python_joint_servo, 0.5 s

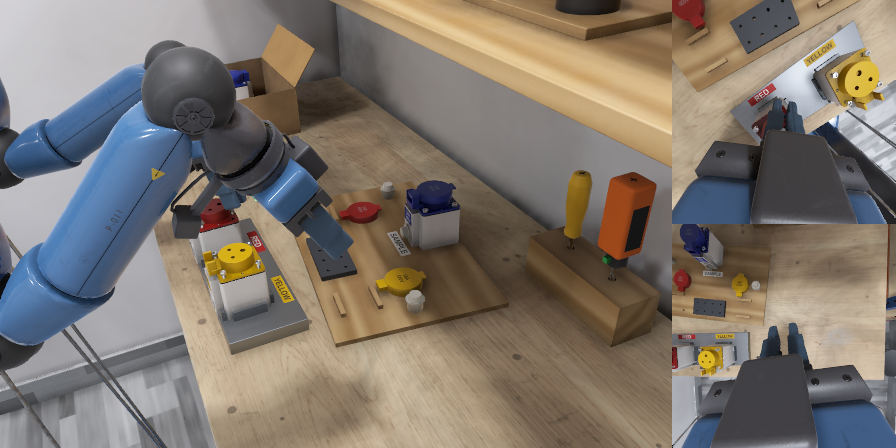R joints 18 -3 142 15 -109 -18, 440 -279 257, 53 8 -85, 14 -99 0, 15. L joints -19 -7 125 8 -103 -23, 401 74 135, 21 -21 -95, -71 -71 0, 8. Torso joints 830. Base. Camera 264 -786 614, 28 79 -54, 92 -38 -7
right.servo_j([0.321, -0.049, 2.478, 0.254, -1.907, -0.313])
right.gripper.move(0.015)
left.servo_j([-0.331, -0.122, 2.189, 0.135, -1.792, -0.406])
left.gripper.move(0.008)
torso.move(0.830)
base.move(0.000, 0.000, 0.000)

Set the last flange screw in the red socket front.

left.servo_j([-0.328, -0.136, 2.178, 0.135, -1.768, -0.412])
left.gripper.move(0.007)
